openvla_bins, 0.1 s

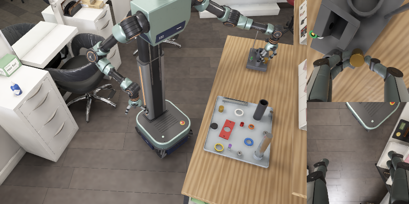R -112 73 1662, 6 64 76, 100 -1 -7, 126, tips 0 -75 146, 12 74 147, -12 74 147. L 837 -320 1782, 4 64 77, 99 -13 5, 28, tips 0 23 145, 12 -22 146, -12 -22 146. Base. Camera 2129, -6 -64 -77

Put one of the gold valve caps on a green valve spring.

128 128 128 128 128 128 255 128 128 128 128 128 128 128 128 128 128 128 128 126 101 94 66 128 128 128 128 128 128 128 128 128 128 128 128
